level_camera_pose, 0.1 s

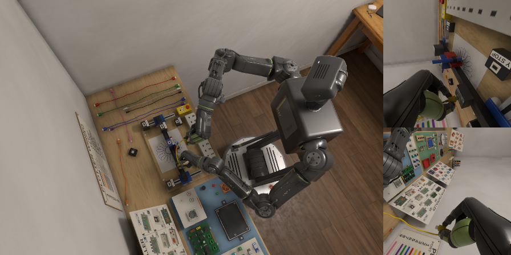R 17 962 343, -70 64 -32, 42 0 -91, 2, tips 16 34 125, 16 56 127, 7 45 65, -10 42 58, -22 41 53. L -22 1318 340, -69 65 -31, 41 0 -91, 1, tips 16 -35 124, 17 -56 126, 6 -45 63, -10 -43 56, -22 -41 51. Base. Camera 1424, 3 92 38, 100 -3 0
R504740336430564468542500409002t500500500i500500500m500500500r500500500l500500500 L495829335431565469541500409001t500500500i500500500m500500500r500500500l500500500 B500500500

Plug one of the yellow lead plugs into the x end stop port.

R504740336430564468542500409000t500509497i502490497 L495830335431566469542501409000t503485495i502514495m500501500r500501500l501501501
